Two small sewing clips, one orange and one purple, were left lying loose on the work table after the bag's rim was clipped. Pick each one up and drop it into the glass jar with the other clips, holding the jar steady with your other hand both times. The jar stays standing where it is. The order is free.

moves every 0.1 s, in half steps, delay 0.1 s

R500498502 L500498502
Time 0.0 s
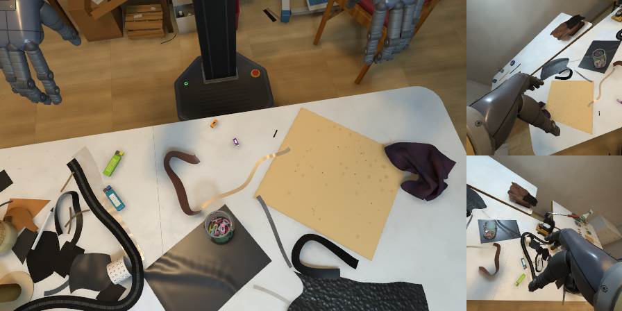C570 R425600329506600493490494401096t515488623i521606624m504606625r487607622l472604602e372599391 L547600347500600500484500599096t515512623i521394624m504394625r487393622l472396602e593596410

R500504502 L500504502
R500518502e500520498 L500518502e500520498
R498536502e500536500 L501536504e500536500
R500546502e500546500 L498546502e500546500
R501544504e500546500 L500546502e500546500
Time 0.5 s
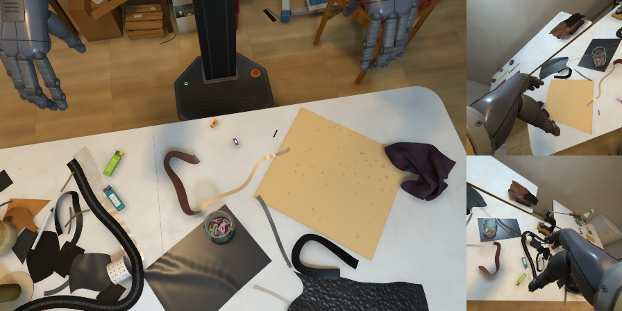C570 R425607329506600493490494401096t515488623i521606624m504606625r487607622l472604602e372606391 L547608347500600500484500599096t515512623i521394624m504394625r487393622l472396602e593603410

R501542504e502544498 L500542502e500544498
R501534504e502536498 L501534504e500536498
R500520502e504522497 L499520504e498524498
Re504510497 Le498512500
L500498502
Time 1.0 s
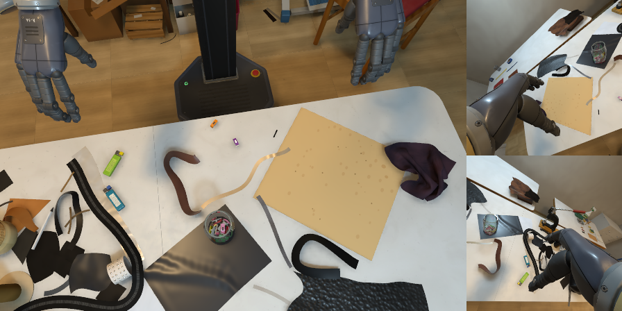C570 R425615329506600493490494401096t515488623i521606624m504606625r487607622l472604602e372614391 L547616347500600500484500599096t515512623i521394624m504394625r487393622l472396602e593611410

hold
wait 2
Rm500499500
Ri498500500m500485500r500492501l500499501
Ri496500500m500453485r500462496l502480507
Ri495500500m501445465r502437471l505448498
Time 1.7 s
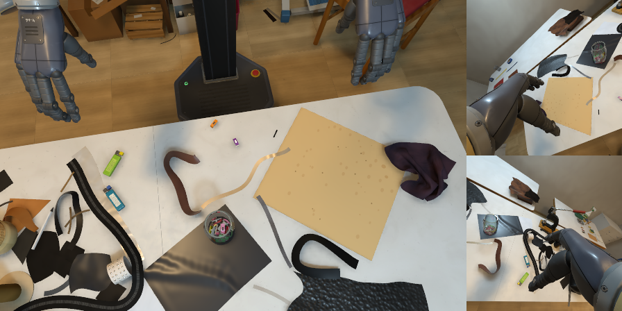C570 R425615329506600493490494401096t515488623i520606624m504596625r487601622l472603603e372614391 L547615347500600500484500599096t515512623i521394624m504394625r487393622l472396602e593611410

Rm502459453r502447450l507438471
Ri498500500m502483464r502474452l505459452
Rm501495483r501496473l502487464
Rl500500483
Rm500499499
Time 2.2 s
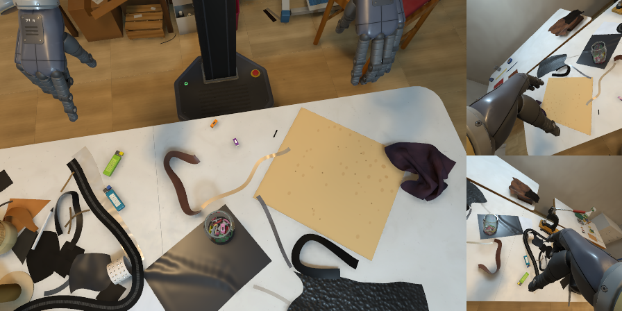C570 R425615329506600493490494401072t515488623i516605624m506544575r490540568l478538564e372614391 L547615347500600500484500599096t515512623i521394624m504394625r487393622l472396602e593611410

R508504507498498502500t500508501i500492501r500500499l501500496e498496502 L497504496498500502500
R517514515499494504500t500512501i500489501r500500499e492490512 L491514486497498507500e505502505
R534530524498486509500t500513501i500487501e492494510 L482530473495494513500e503508504
R550546534495480513500t500513500i500487500e498508500 L475544458492492520500e498534492
R562558540495476515500t500513500i500486500e506518491 L468556445491492524500e494552481
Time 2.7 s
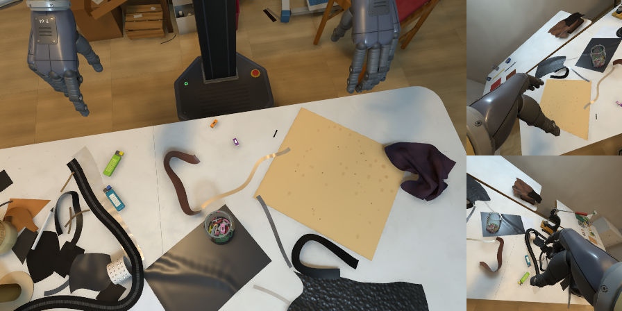C570 R429619332502600492495493400055t515499624i516594625m506543575r490540566l479539559e371613392 L545619343495600498482501598096t515512623i521394624m504394625r487393622l472396602e594612411

R568566543495472517500t500513500i500488500e511520483 L463564438490492529500e485568477
R571570545494470520500t500512500i500487500e516518478 L460566437490490529500e478580474
R569572545494472520500t500510500i500489500e519516474 L461566439490490529500
R567572545493472518500t500509500i500495500e528514470 L461568441490490529500
R567574545495472517500t500498500e530510467 L461568441488488529500
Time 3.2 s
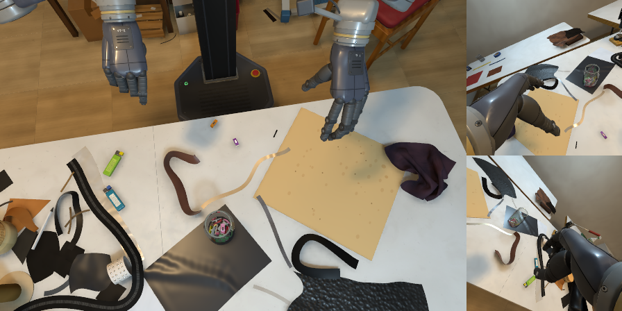C570 R449639344486598484525488404024t515519624i516572625m506543575r490540566l479539559e376618386 L532638324467594487472503596096t515512623i521394624m504394625r487393622l472396602e588634405

R566576543495470517500t500506499i500491499m500500498r500500499l500501499 L461570441488488529500
R564576542494470520500t500502500i499498500m500501500r500500499l500501500 L461570441490490529500
R562578540494472520500t500507499i500494499m500500499 L461572443490490529500
R559582539493472518500t500500501i500503500m500500501r500500501l500500501e557512458 L462574445488490529500
R555584538493472518500e563514460 L460576445488488529500
